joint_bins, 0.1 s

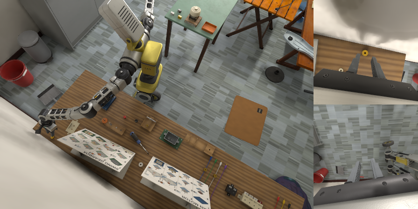R joints 127 83 -122 114 -84 92 125, 358 -386 162, 0 0 -100, -100 7 0, 30. L joints 83 68 -96 53 -107 67 -114, 465 667 65, 10 39 -91, 97 -26 0, 33. Torso joints 428. Base. Camera -302 755 1394, 8 -36 -93, -96 -29 3

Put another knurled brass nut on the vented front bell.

128 128 128 128 128 128 128 70 125 127 128 124 129 125 127 76 128 128 128 128
